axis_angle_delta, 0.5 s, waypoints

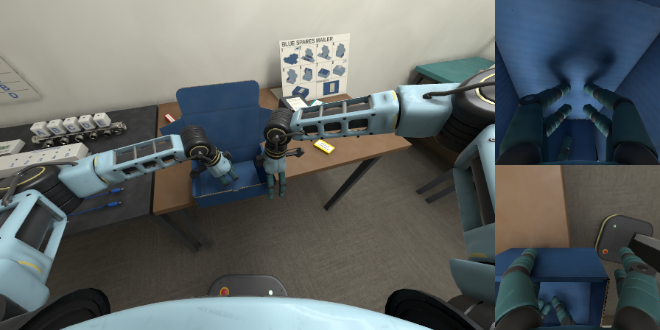R 442 -75 873, 2 0 -100, -97 -23 -2, 112, tips 18 -66 131, 19 66 131, -19 66 131, -19 -65 132. L 474 66 846, 21 -30 -93, 90 42 7, 17, tips 19 16 131, 19 -17 131, -19 -17 131, -19 17 131. Base. Head 0 52. Camera 127 0 1344, 62 0 -79, 0 -100 0

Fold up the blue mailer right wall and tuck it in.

right position: -0.2 0.0 -0.2; rotation: 0.03 0.99 -0.15 0.9; thumb: 0.0 -2.6 -1.6; index: 0.0 2.6 -1.6; middle: 0.0 2.6 -1.6; ring: 0.0 -2.8 -1.7
left position: -0.2 0.0 -1.0; rotation: 0.58 -0.79 0.20 0.2; gripper: 3.9; thumb: 0.0 0.0 0.0; index: 0.0 -2.2 0.4; middle: 0.0 0.0 0.0; ring: 0.0 0.0 0.0
base: 0.0 0.0 0.0
